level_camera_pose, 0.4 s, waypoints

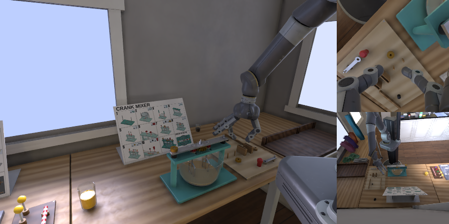R 353 391 784, -4 100 1, -96 -4 29, 39, tips 0 -33 176, 30 122 159, 0 30 178, -30 125 157. Base. Camera 1342, 0 32 95, 100 -1 0
R588598446496600501404496529039t500500500i500500500m500500500r500500500 B500500500

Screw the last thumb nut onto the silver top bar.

R589627446497600501403497525040t500501500i500502498r500501500
